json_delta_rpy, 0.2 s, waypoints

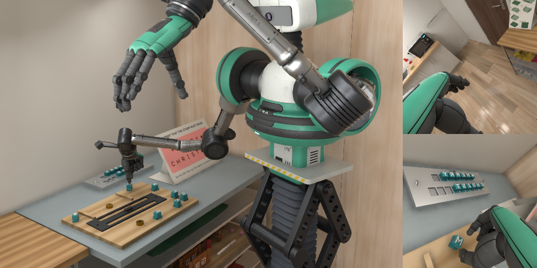R 283 -592 69, 0 1 -100, -55 -83 -1, 15, tips 15 26 124, 15 69 126, 6 43 74, -10 40 66, -22 39 60. L 562 248 574, 0 0 -100, -100 0 0, 96, tips 15 12 123, 21 -106 124, 4 -106 125, -13 -107 122, -28 -104 102. Base. Camera 875 902 728, -51 -81 -29, -84 54 -3

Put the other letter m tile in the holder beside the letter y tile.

{"right": {"position": {"x": -0.3, "y": -0.1, "z": -0.1}, "rotation": {"roll": 0.1, "pitch": 0.1, "yaw": 0.2}, "thumb": {"thumb_x": -0.3, "thumb_y": -0.8, "thumb_z": 0.0}, "index": {"index_x": -0.3, "index_y": 0.3, "index_z": -0.1}, "middle": {"middle_x": -0.1, "middle_y": 0.4, "middle_z": -0.1}, "ring": {"ring_x": -0.1, "ring_y": 0.0, "ring_z": -0.2}, "little": {"little_x": 0.2, "little_y": 0.1, "little_z": 0.0}}, "left": {"position": {"x": -0.4, "y": 0.0, "z": 0.2}}}
